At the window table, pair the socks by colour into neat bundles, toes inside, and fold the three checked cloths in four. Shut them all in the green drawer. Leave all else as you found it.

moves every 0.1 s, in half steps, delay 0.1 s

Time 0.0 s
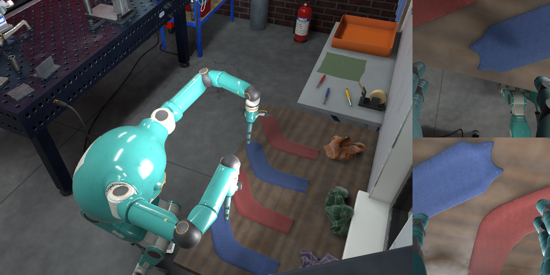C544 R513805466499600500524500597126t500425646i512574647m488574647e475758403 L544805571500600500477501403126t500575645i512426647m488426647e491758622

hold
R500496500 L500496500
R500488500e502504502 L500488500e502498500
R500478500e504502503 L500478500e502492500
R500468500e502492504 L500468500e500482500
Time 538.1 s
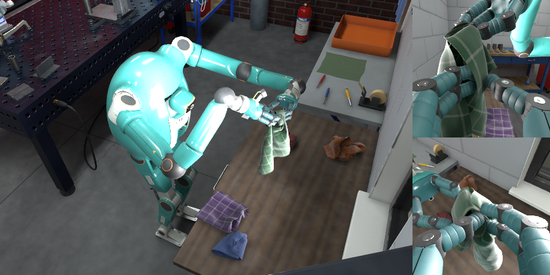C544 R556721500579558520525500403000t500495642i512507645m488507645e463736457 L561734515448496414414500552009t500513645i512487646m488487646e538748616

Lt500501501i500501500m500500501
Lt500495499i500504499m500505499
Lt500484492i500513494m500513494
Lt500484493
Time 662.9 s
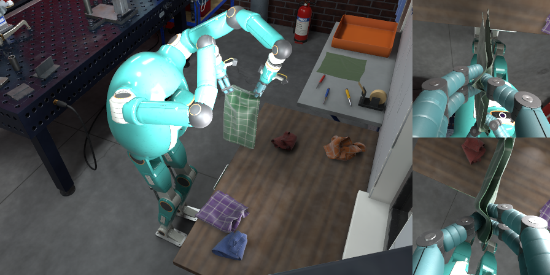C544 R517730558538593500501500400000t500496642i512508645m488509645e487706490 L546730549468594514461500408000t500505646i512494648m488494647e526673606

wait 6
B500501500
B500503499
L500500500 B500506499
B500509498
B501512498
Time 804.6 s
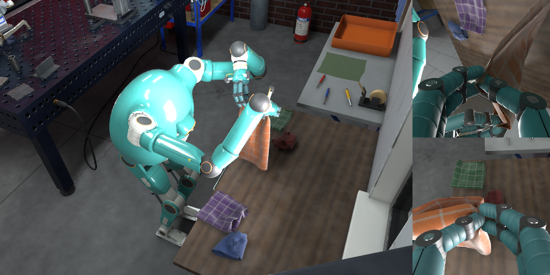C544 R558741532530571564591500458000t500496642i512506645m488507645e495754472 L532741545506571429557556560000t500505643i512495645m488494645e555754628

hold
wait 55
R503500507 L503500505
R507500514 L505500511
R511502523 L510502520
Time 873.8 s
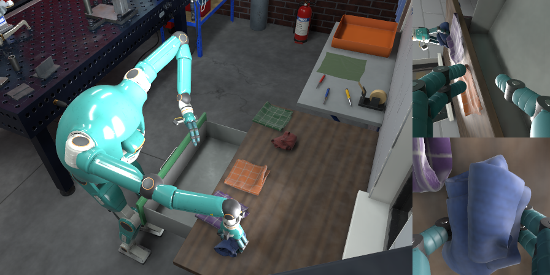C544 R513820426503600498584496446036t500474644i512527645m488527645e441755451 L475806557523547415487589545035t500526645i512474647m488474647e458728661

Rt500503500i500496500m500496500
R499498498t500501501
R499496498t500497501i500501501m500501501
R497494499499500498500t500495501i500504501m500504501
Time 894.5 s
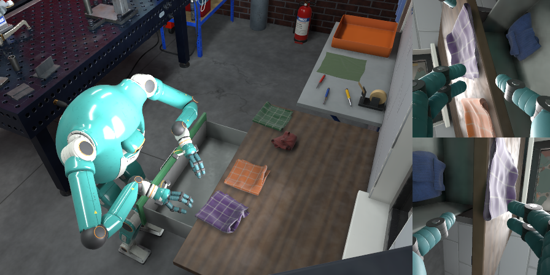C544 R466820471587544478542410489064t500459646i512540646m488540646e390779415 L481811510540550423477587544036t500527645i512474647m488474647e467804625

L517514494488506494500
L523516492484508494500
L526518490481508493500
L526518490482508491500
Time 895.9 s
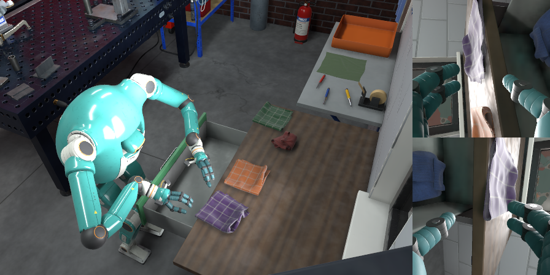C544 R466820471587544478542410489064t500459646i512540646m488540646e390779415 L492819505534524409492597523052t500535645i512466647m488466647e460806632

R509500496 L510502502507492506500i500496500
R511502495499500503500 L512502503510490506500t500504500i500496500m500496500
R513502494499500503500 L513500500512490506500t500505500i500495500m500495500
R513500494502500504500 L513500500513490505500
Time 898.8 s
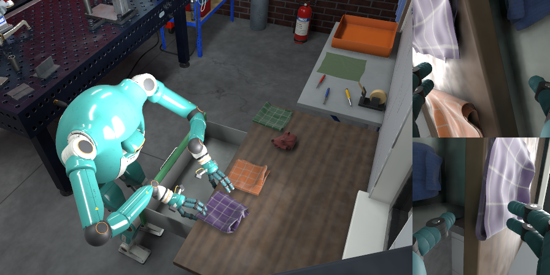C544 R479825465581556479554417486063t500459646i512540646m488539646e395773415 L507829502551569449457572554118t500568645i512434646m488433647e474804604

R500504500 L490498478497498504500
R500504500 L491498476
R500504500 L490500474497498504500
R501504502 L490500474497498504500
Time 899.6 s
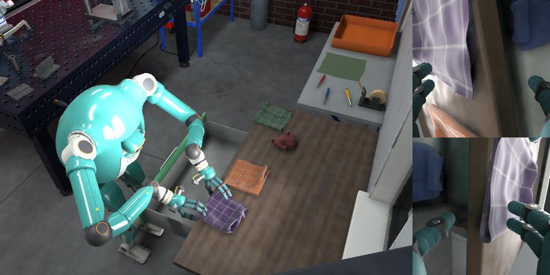C544 R479826465581556479554417486063t500459646i512540646m488539646e395774415 L503829493549570448452572551117t500567645i512434646m488434647e472806595

R502508499 L501510497
L499508498
R500504500 L499506498
hold
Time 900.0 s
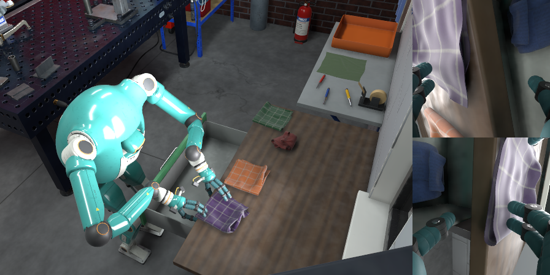C544 R480828465580556479554417486063t500459646i512540646m488539646e395775415 L503831492549570447452572551117t500567645i512434646m488434647e472807595

L498502501
hold
L500500500
hold
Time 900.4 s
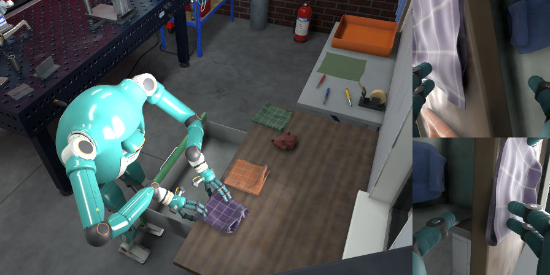C544 R480828465581556479554417486063t500459646i512540646m488539646e395775415 L503832492549570447452572551117t500567645i512434646m488434647e471807595

hold
R500502500 L500502500
R500504500
R500504500 L500504500
L500504500
R500502500
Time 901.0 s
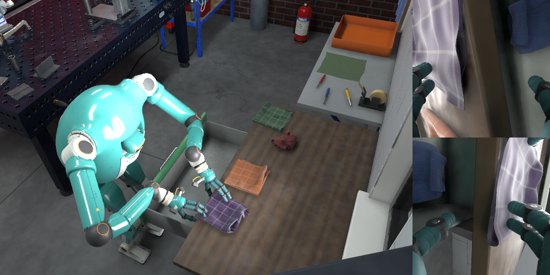C544 R480828465581556479554417486063t500459646i512540646m488539646e395775415 L503832492549570447452572551117t500567645i512434646m488434647e471807595

hold
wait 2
R500502500
L500502500
R500502500 L500504500
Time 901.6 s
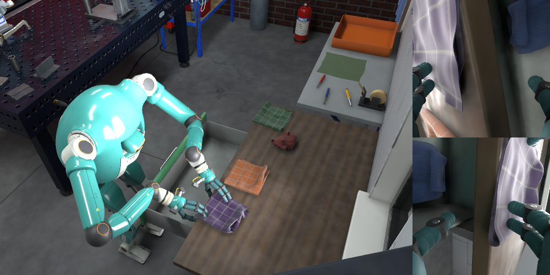C544 R480829465581556479554417486063t500459646i512540646m488539646e395775416 L503833492549570447452572551117t500567645i512434646m488434647e471808595

R500502500
hold
R500502500
hold
hold
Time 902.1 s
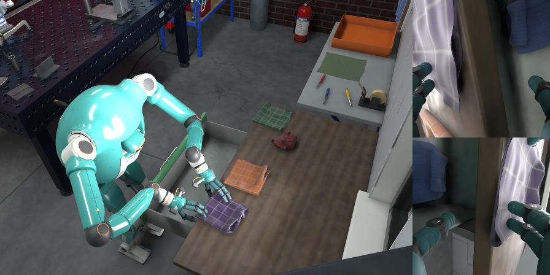C544 R480829465581556479554417486063t500459646i512540646m488539646e395776416 L503833492549570447452572551117t500567645i512434646m488434647e471808595

hold
R498500501 L498500501i500501500m500501500
L495500503499498498500
R496500502 L490500507t500496501i500504501m500503501
R494500501 L488500508500496500500t500499500i500501500m500501500
R494500501 L488500508500496500500t500496501i500504501m500503501
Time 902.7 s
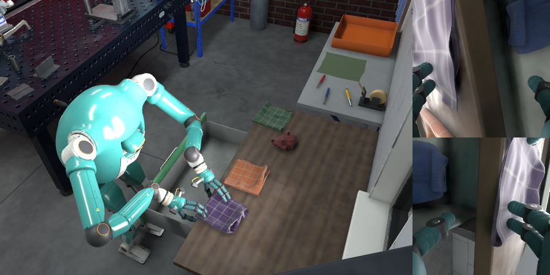C544 R479829465581556479554417486063t500459646i512540646m488539646e395776416 L502833492550569447452572550115t500567646i512435646m488435647e470809596

R495500503 L487500506497498499500t500501500i500501500m500499500
R495500504 L490502507497498499500i500499500m500500499
L494502505
R498500501 Li500499500
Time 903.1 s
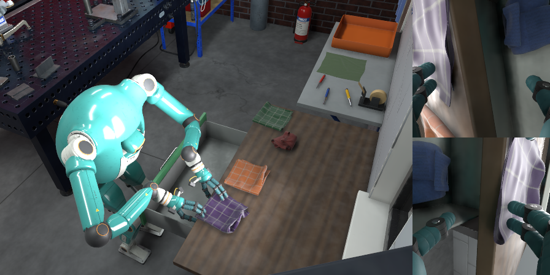C544 R478829465580556479554417486063t500459646i512540646m488539646e394776416 L499833494551568448452573548112t500565646i512437647m488436647e468810597

hold
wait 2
R502498499 L502498499i500499500m500499501
R504496498 L504494498503502501500
R505496497 L507494497
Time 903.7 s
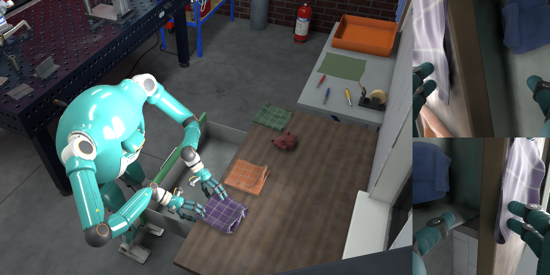C544 R478829465580556479554417486063t500459646i512540646m488539646e394776416 L499833494551568448451573548113t500566646i512435647m488436646e468810597

R507498497 L511496495501502502500
R505500497e508492498 L510502493501502502500
R504502498e507494501 L511504495500502500500
R504504498 L508504494500502500500
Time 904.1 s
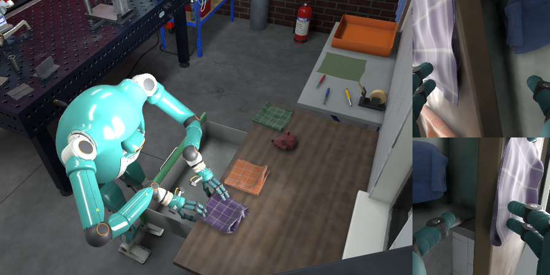C544 R479829465581555479554417486063t500459646i512540646m488539646e395775415 L501832493550569448451572550114t500566646i512435647m488435647e470809596

R504502498 L506502495500502500500
hold
hold
hold
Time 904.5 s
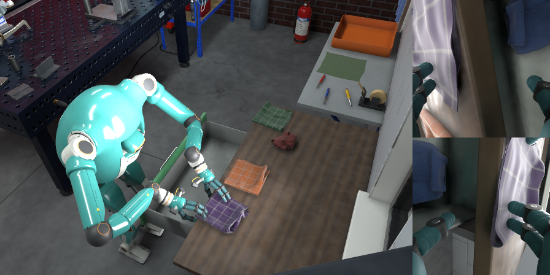C544 R480829465581556479554417486063t500459646i512540646m488539646e395775416 L502833492549569447452572550114t500566646i512435647m488435647e470808595

R500502500 L500502500
R500504500
L500502500
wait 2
R500502500
R500504500
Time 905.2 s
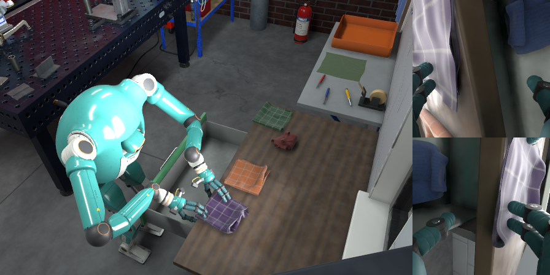C544 R480830465581555479554417486063t500459646i512540646m488539646e395775416 L502833492549569447452572550114t500566646i512435647m488435647e470808595

hold
Ri500499500 Lm500500499
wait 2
R500502500
R500504500
Lm500500501
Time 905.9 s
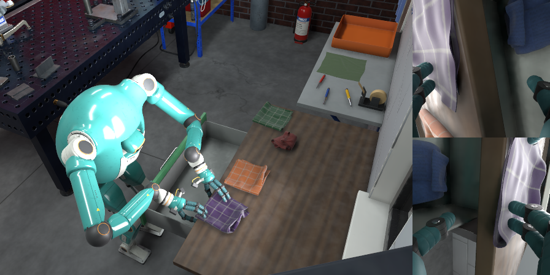C544 R479830465581555479553417486064t500459646i512540646m488540646e395776416 L502833492549569447452572550115t500566646i512435647m488435646e470808595

Ri500498501m500498501
Rm500497501
Ri500497500 Lm500501500
Ri500496500m500496500
hold
L500504500
Ri500496500 L500506500
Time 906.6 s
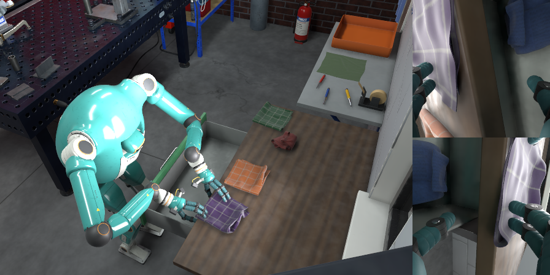C544 R479830465581555479553417486064t500459646i512541647m488541647e395776416 L502833492549569447452572550115t500566646i512435647m488435647e470808595

R502504499499500503500m500496500
Ri500496499m500495499 Li500501500
Ri500495499 Li500502500
Lm500502501
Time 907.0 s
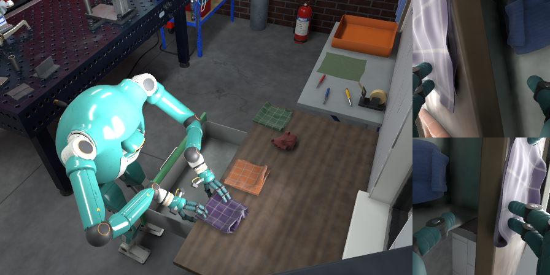C544 R480830465581555479554417486064t500459646i512540646m488540647e395776416 L502834492549569447452572550116t500566646i512434646m488434646e470809596

hold
R498504501 L498502501i500503501m500503501
R496504502 L495502504
R495504503 L492502506e503498507
R493504503 L489502510m500504501
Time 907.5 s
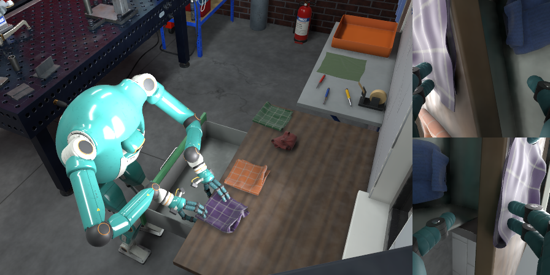C544 R479830465581555479554417486063t500459646i512540646m488539646e395776416 L501834493549569447452572550116t500566646i512434646m488433646e470809596

R492504502 L487502510i500504501
R492504502 L487502510
R493504503 L491502509i500504501m500504501
R495504503i500495501 L494502505m500505501
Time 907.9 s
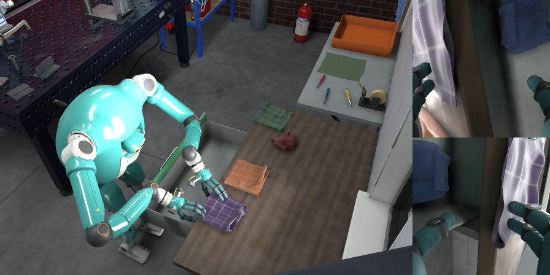C544 R478830465581555479554417486063t500459646i512540646m488539646e395776416 L498834495549569447452572550115t500566646i512434646m488434646e469809598

Li500505501
hold
Ri500495500
Lm500505501
Ri500494499 Li500503501m500503501
R498504501501498502500 L498504501t500496501i500505501m500504501
R496504502500496500500 L495502503500498500500t500497499i500504500m500504500
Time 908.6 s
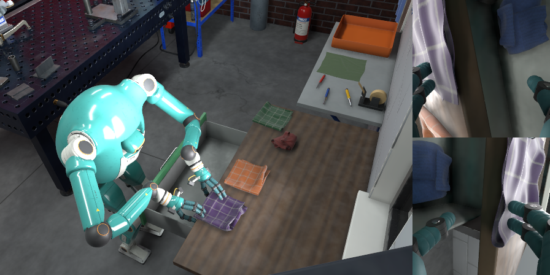C544 R478830465581555479554417486064t500459646i512540647m488539646e395776416 L498834495549569447452572550115t500566646i512435646m488435646e469810598

R494504501500496500500 L491502504499496498500t500495501i500505501m500505501
R494504501500494500500m500496500 L490500502499494498500t500488502i500511502m500511502
R494504501500494500500 L488500503499492498500t500498500i500505501m500505501
R492504502500494500500 L488500503499492498500i500505500m500505500
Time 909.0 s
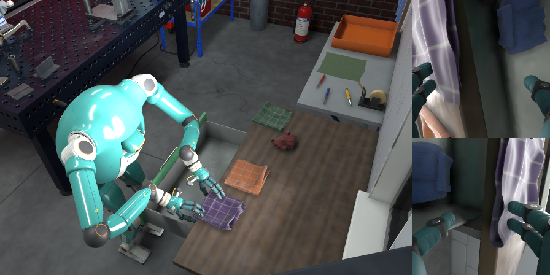C544 R477830466582555481553416488063t500459646i512539647m488539646e393776415 L496833496552568448452574548106t500560647i512437646m488437647e467811598

R492504502500494500500 L488500503499494498500t500503498i500504500m500504500
R492504502500492500500 L488500503497494499500t500500499i500505500
R492504502499492498500 L488500503496494497500t500498499i500505500m500505500
R492504502499494498500 L488498503498494496500t500497500i500506500m500505500
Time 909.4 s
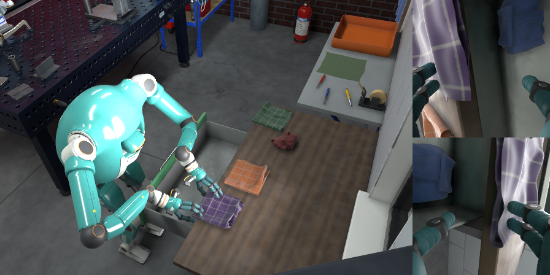C544 R475830466583554485553416491063t500459646i512539647m488539646e391775414 L494833496555566449451575544102t500559646i512440646m488440647e465813598

R494504501500494500500 L490498502499494498500t500497500i500506500m500505500
R496504500 L494500501t500497500m500505500
Rm500497500 L497500499500498500500
R498504501 Lt500500501m500502500
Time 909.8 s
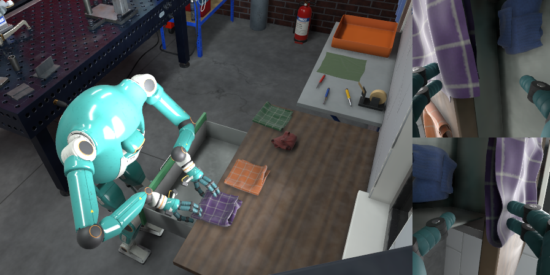C544 R474830466584553488552415493063t500459646i512539646m488539647e389774413 L492832497558564451451576541095t500556645i512444646m488444646e462815597

Ri500496500 L500502500t500495501i500508501m500507501
L500502500500500500500t500499500i500502501m500502501
Rm500497500 Lt500496500i500506501m500506501
Lt500503499i500501500m500501500
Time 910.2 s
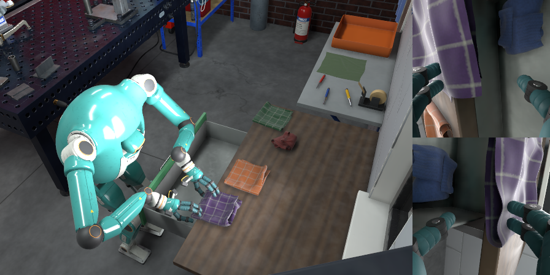C544 R474830466584553488552415493063t500459646i512539647m488539647e388774413 L492832497559564451451577541091t500553646i512445647m488445647e462815597

Lt500496500i500506500m500506500
Rm500497500 Lt500490500i500511500m500510500
R498502501500500500500 L500502500500500500500t500500499i500501500m500501500
R498500501501500497500 L498500501499502498500t500503499i500501500m500501500
R500494500500502496500 L496496500496504495500t500505500i500502501m500502501
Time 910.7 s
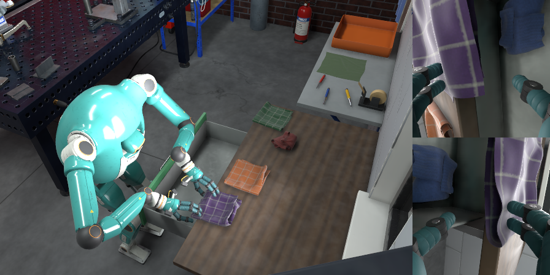C544 R474830466585552488552415493063t500459646i512539647m488539647e388774413 L492832497559563450451577540085t500549645i512447646m488447646e462815597

R500488500498504492500i500497500m500498500 L496488495492508493500t500497501i500507501m500507501
R501486502498506490500t500501500i500499500 L496484495491510491500t500497500i500505500m500505500
R503490501498506490500i500502500m500501500e504508505 L497488495491510491500t500493500i500505500m500505500
R503494501498504492500t500502500 L497492493491510491500t500501500i500501500m500501500
